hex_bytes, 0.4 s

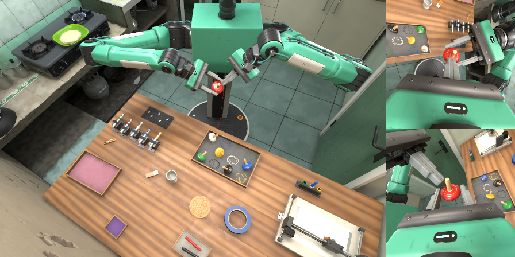R 66 652 592, 85 49 -20, -42 39 -82, 48. L 97 621 590, -60 80 1, -60 -47 64, 0. Base. Camera 1035, -4 85 52, 100 5 0

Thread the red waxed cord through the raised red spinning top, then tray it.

8047FF80380B7F581AA5E83D81283D7F38037EBFE0800800800
